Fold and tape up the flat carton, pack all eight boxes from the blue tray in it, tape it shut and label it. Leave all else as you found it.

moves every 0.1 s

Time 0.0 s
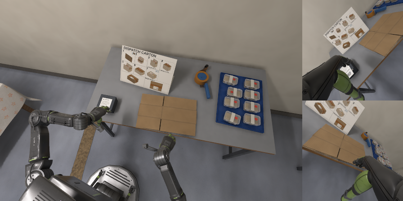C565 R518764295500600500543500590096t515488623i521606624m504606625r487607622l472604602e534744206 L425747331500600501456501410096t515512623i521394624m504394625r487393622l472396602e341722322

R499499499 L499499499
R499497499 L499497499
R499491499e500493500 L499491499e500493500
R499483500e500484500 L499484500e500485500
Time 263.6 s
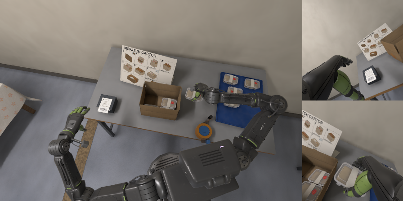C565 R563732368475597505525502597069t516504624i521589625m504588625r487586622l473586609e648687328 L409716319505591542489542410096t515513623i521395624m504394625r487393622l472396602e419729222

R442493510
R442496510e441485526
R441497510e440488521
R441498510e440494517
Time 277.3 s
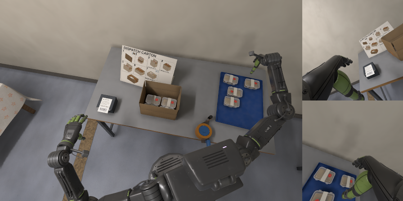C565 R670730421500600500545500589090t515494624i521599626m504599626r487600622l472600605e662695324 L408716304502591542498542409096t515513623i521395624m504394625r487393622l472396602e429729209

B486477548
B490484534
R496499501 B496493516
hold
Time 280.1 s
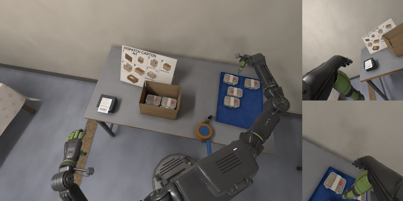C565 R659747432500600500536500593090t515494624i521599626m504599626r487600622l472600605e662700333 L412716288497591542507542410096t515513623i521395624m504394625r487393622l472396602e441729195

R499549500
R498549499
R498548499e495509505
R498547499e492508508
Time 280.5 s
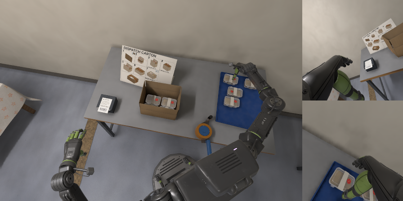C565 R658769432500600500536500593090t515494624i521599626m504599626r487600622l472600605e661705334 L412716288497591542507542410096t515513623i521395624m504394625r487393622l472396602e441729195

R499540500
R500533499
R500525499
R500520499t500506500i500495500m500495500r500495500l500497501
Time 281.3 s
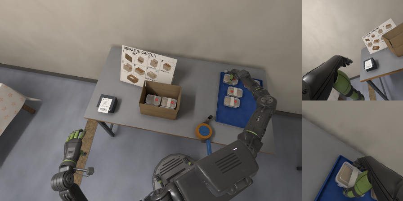C565 R658786432500600500536500593071t516503624i521588626m504588626r487588622l472588609e657710338 L412716288497591542507542410096t515513623i521395624m504394625r487393622l472396602e441729195

Rt500513500i500498500m500500499r500499500
Rt500522499i500494500m500498499r500499500
Rt500522499i500490500m500495499
Rt500522498i500487500m500491499l500497500
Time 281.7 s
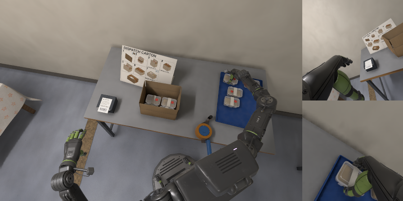C565 R658786432500600500536500593069t516506624i521590625m504591625r487591622l472589609e657710338 L412716288497591542507542410096t515513623i521395624m504394625r487393622l472396602e441729195

hold
Rt499522498
hold
hold
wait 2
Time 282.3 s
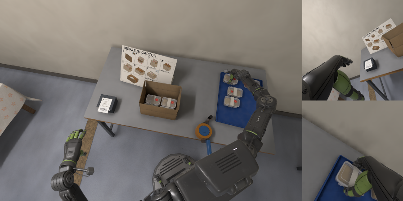C565 R658786432500600500536500593069t516506624i521590625m504590625r487591622l473586609e657710338 L412716288497591542507542410096t515513623i521395624m504394625r487393622l472396602e441729195

R501480499
R499462499
R493455495
R485459491
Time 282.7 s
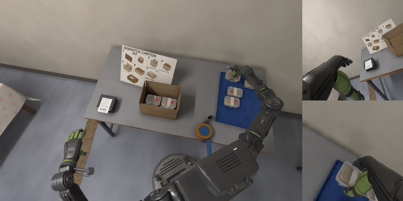C565 R656771431500600500536500593069t516506624i521590625m504590625r487591622l472586609e661706335 L412716288497591542507542410096t515513623i521395624m504394625r487393622l472396602e441729195

R472466486
R460472482500499500500e507492493
R453475479500498500500e505491494
R449476476499498500500
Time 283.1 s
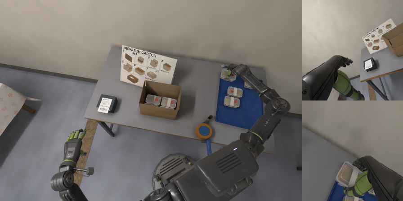C565 R639759423500600501534499594069t516506624i521590625m504590625r487591622l472586609e665703331 L412716288497591542507542410096t515513623i521395624m504394625r487393622l472396602e441729195

R448476475499498500500
R447475475
R447476475499498500500
R447476476
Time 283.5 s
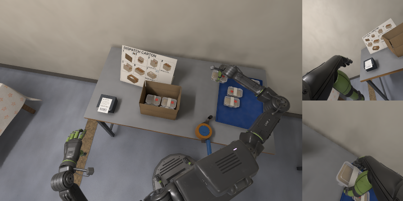C565 R616749413501600501532499595069t516506624i521590625m504590625r487591622l472586609e663700333 L412716288497591542507542410096t515513623i521395624m504394625r487393622l472396602e441729195

R447476476499498501500e484485512
R447477475499498501500e479482514
R448477475499498500500e476482515
R449478475500498500500e473483515
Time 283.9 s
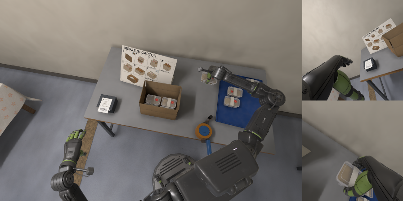C565 R593739403500600500530500596069t516506624i521590625m504590625r487591622l472586609e654693339 L411716288497591542507542410096t515513623i521395624m504394625r487393622l472396602e441729195

R448479475500498501500e470482515
R448482475499498500500e465482515
R447486475499498500500e460483515
R447489475500498500500e459485513
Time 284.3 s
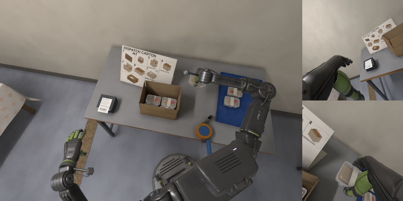C565 R570732392500600500527500596069t516506624i521590625m504590625r487591622l472586609e640685345 L411716288497591542507542410096t515513623i521395624m504394625r487393622l472396602e441729195

R446492475e456486511
R446495474500498501500e453488509
R445496474499498501500e451490507
R446497474499498500500e448492504
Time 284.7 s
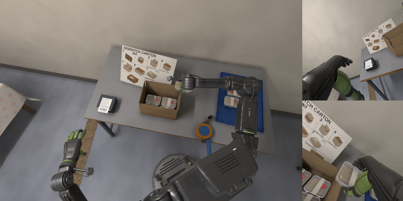C565 R545730381500600500525500597069t516506624i521590625m504590625r487591622l472586609e619680349 L411716287497591542507542410096t515513623i521395624m504394625r487393622l472396602e441729195

R446498474500498500500e447493500
R450498476500498501500
R469498485
R491499494
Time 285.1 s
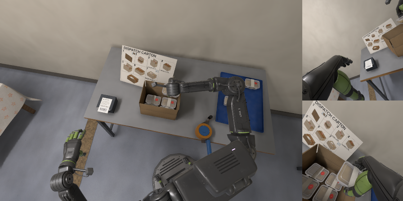C565 R527730373500600500523500597069t516506624i521590625m504590625r487591622l472586609e600678349 L411716287497591542507542410096t515513623i521395624m504394625r487393622l472396602e441729195

hold
hold
Rt498522498m501492500r501497500
hold
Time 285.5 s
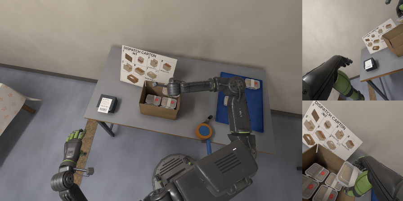C565 R528730373499600500523500597069t515506624i521590625m504590625r487591622l472586609e600678349 L411716287497591542507542410096t515513623i521395624m504394625r487393622l472396602e441729195

R501499500
hold
hold
hold
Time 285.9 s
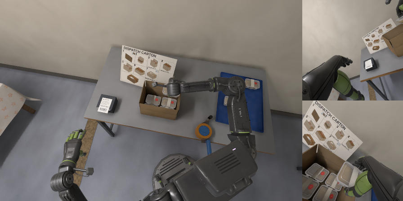C565 R528730374500600500523500597069t514506624i521590625m504590625r488591622l472586609e600678349 L411716287497591542507542410096t515513623i521395624m504394625r487393622l472396602e441729195

Rt501522499i499488500
hold
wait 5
R501522500
R501545501500501500500
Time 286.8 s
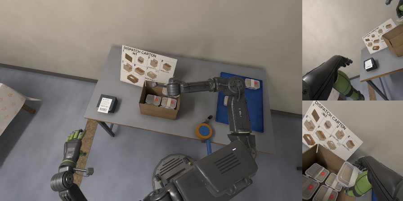C565 R528733374499600500523500597069t515506625i521590625m504590625r488591622l472586609e600680350 L411716287497591542507542410096t515513623i521395624m504394625r487393622l472396602e441729195

R502555502t502522498e493525507
R501553502500501500500e492523505
R501552501e491525505
R501549500500501500500e491525504
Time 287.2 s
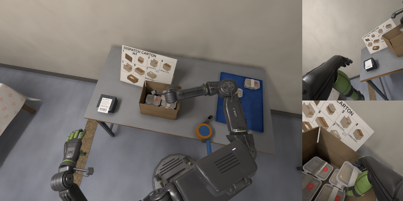C565 R528758375500600500524500597069t516506625i521590625m504590625r488591622l472586609e597691352 L411716287497591542507542410096t515513623i521395624m504394625r487393622l472396602e441729195

R501539500
R502529500
R502521500
R502517499t499517499i500491500m500494500
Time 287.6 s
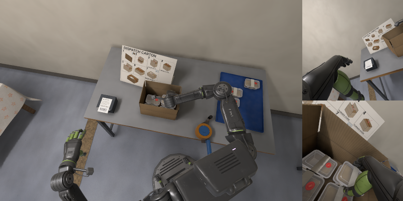C565 R528772375500600499525500597069t516506625i521590625m504590625r488591622l472586609e595699353 L411716287497591542507542410096t515513623i521395624m504394625r487393622l472396602e441729195

R501509499t500506500i500497500m500498500r500499500
Rt500499500i500501500m500501500r500501500l500501500
R501499500t500497500i500503500m500503500r500504500l500502500
Rt500496500i500505500m500505500r500506500l500505499
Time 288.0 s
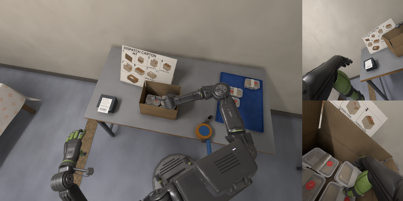C565 R528775375500600500525500597073t516504624i521592625m504592625r488592622l472588609e595700353 L411716287497591542507542410096t515513623i521395624m504394625r487393622l472396602e441729195

Rt499492500i500508500m500507500r500506500l500510497
Ri500504500m500504500r500503500
Rt499497500
hold
hold
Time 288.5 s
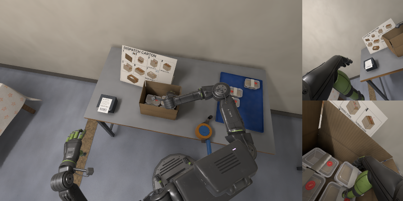C565 R528775375500600500525500597085t515497624i521597625m504597626r488597622l472597606e595700353 L411716287497591542507542410096t515513623i521395624m504394625r487393622l472396602e441729195

hold
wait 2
R501496497494500502500
R500493495488500503500i500499500m500499500
R500493493487500503500
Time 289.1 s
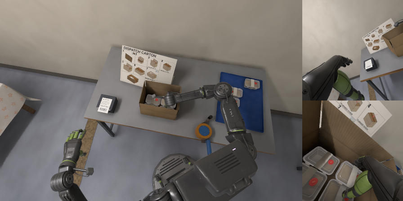C565 R527773373497599488525512596085t515497624i521597625m504597626r488597622l472597606e597700354 L411716287497591542507542410096t515513623i521395624m504394625r487393622l472396602e441729195

R499494491488500503500
R499495490489500503500
R499495490490500503500t500505500i500495500m500495500r500495500l500496502
R499495490489500503500
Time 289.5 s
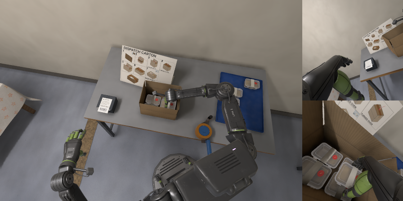C565 R526771368493596472524528593079t515500625i521593625m504594626r488595622l472595607e599701354 L411716287497591542507542410096t515513623i521395624m504394625r487393622l472396602e441729195

R499496490488500504500i500495500m500495500r500495500l500496502e503501500
R499497491488500504500t500504500i500495500m500495500r500495500l500496502e503502500
R499498491488500503500t500504500m500495500r500495500l500496501e502504501
R499497491490500502500t499500500i500499500m500500499
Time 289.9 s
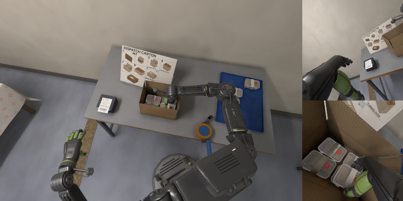C565 R525770363488589456522546586069t515504625i521588625m504588626r488589622l473590609e601702354 L411715287497591542507542410096t515513623i521395624m504394625r487393622l472396602e441729195

R499498492493500502500t500506500i500497500m500499500
Rt500502500i500499500m500499500
R501498498t500507500i500496500m500497500
Rt500499500i500501500m500499500l500499501
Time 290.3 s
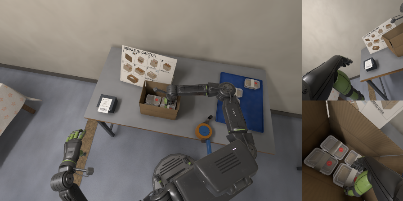C565 R524770362487587452522550584063t515509625i521586625m504588625r488588622l473590609e602703354 L411716287497591542507542410096t515513623i521395624m504394625r487393622l472396602e441729195

hold
Rl500501500
Rl500501500
hold
R502499499
Rm499499500
hold
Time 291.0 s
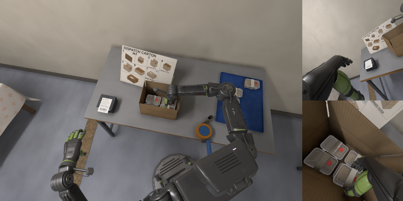C565 R525770362487587452522550584066t515506625i521588625m504588625r488588622l473590609e602703354 L411716287497591542507542410096t515513623i521395624m504394625r487393622l472396602e441729195

hold
R502499500499500500500
hold
hold
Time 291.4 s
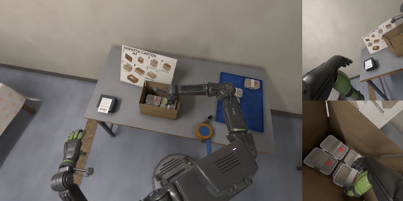C565 R525770362487586451522550584066t515506625i521588625m503588625r488588622l473590609e602703354 L411716287497591542507542410096t515513623i521395624m504394625r487393622l472396602e441729195

R501498501501500500500m501499500
R503490507502500500500
R505478515505500499500t500498500i500502500m500501500r500502500l500501500
R507465522515500496500m500502500
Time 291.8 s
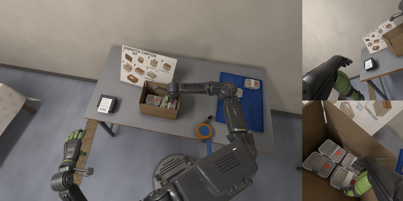C565 R526764367489590457522544587068t515505625i521589625m504588625r488589622l472591609e602700354 L411716287497591542507542410096t515513623i521395624m504394625r487393622l472396602e441729195

R507454524524500494500t500494500i500506500m500507500r500506500l500505498
R505446516527500493500t500494500r500506500e493462492
R507445506525500494500t500494500i500505500m500506500r500506500l500506498e494462490
R520455500519501495500t500493500i500506500m500507500r500507500l499506497
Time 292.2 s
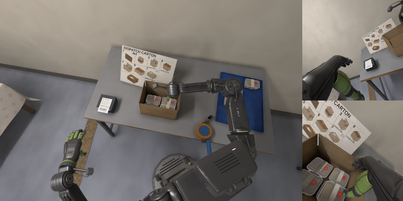C565 R529742374498600493525507597081t515499625i521595625m504595625r488596622l473596607e601685351 L411716287497591542507542410096t515513623i521395624m504394625r487393622l472396602e441729195

R536469499511502497500m500505500r500505500
R552484501505502499500
R561494502501503500500l501500500e554498496
R565497501499503499500l501499501
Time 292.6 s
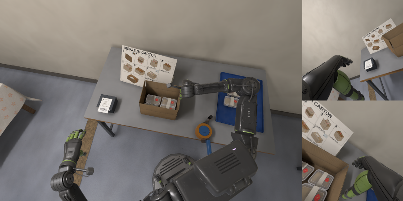C565 R552736374499600500529500596090t515494625i521599625m504599625r488600622l472599605e619681349 L412716288497591542507542410096t515513623i521395624m504394625r487393622l472396602e441729195

R564497501499503499500
R564497501500503500500l499501500
R565497501500503500500
R565497501500503499500e556516474
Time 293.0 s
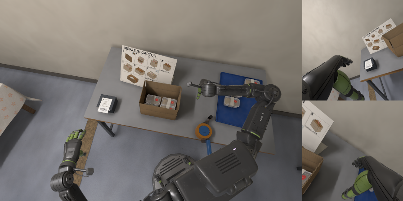C565 R580735375499600500533500594090t515494625i521599625m504599625r488600622l472599605e645687342 L411716287497591542507542410096t515513623i521395624m504394625r487393622l472396602e441729195

R565498502500504499500e552520470
R564498502499504500500e549526466
R564498501499503500500e545531463
R565497501500503499500
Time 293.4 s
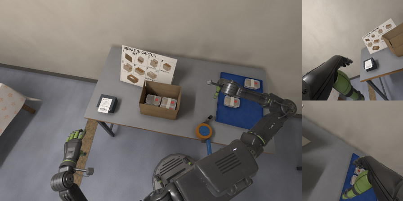C565 R608734375499600500538501593090t515494625i521599625m504599625r488600622l472599605e667698327 L411716287497591542507542410096t515513623i521395624m504394625r487393622l472396602e441729195

R565497502500503499500
R564498502500503499500
R564497501500504499500
R564497501500504500500e514532466
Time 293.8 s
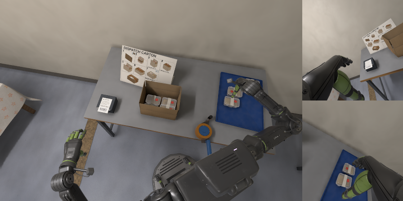C565 R636733376500600500542501591090t515494625i521599625m504599625r488600622l472599605e679712310 L412716287497591542507542410096t515513623i521395624m504394625r487393622l472396602e441729195

R563497502500503500500e509530471
R563498502501503499500
R564498502500503499500
R564497502500504499500
